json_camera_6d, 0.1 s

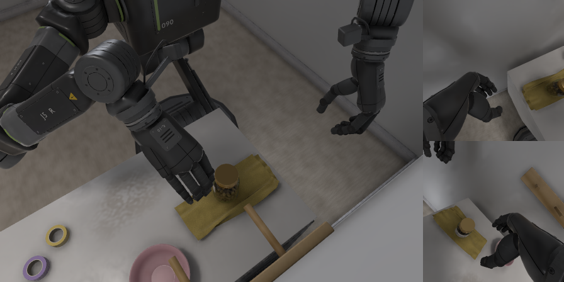R -45 52 529, 3 52 85, 76 54 -36, 79, tips 15 0 125, 21 93 126, 4 93 126, -13 94 122, -28 95 107. L 245 -47 590, -39 42 82, -55 -82 16, 35, tips 15 -22 125, 21 -72 125, 4 -71 125, -13 -72 121, -28 -74 109. Camera 660, -3 -52 -85
{"right": {"position": [-0.045, 0.052, 0.529], "rotation": [0.650, -0.658, 0.379, 0.759, 0.542, -0.360], "gripper": 0.079, "thumb": [0.015, 0.000, 0.125], "index": [0.021, 0.093, 0.126], "middle": [0.004, 0.093, 0.126], "ring": [-0.013, 0.094, 0.122], "little": [-0.028, 0.095, 0.107]}, "left": {"position": [0.245, -0.047, 0.590], "rotation": [-0.738, 0.387, -0.553, -0.550, -0.820, 0.160], "gripper": 0.035, "thumb": [0.015, -0.022, 0.125], "index": [0.021, -0.072, 0.125], "middle": [0.004, -0.071, 0.125], "ring": [-0.013, -0.072, 0.121], "little": [-0.028, -0.074, 0.109]}}

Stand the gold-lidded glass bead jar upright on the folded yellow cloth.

{"done": true}
